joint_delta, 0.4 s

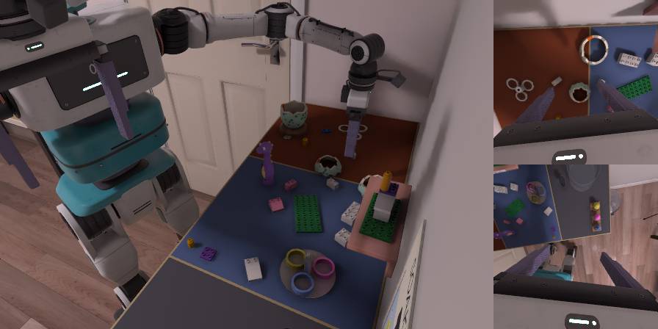R joints 141 34 -108 96 132 -98 59, 390 -153 1212, 0 0 -100, 0 -100 0, 128. L joints 74 69 -75 80 85 -89 34, 472 490 910, 0 -1 -100, 40 -92 0, 111. Torso joints 384. Base. Camera 829 -240 1472, -58 52 -63, 71 70 -8

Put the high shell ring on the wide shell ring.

L510319497269457519305500 B500500500
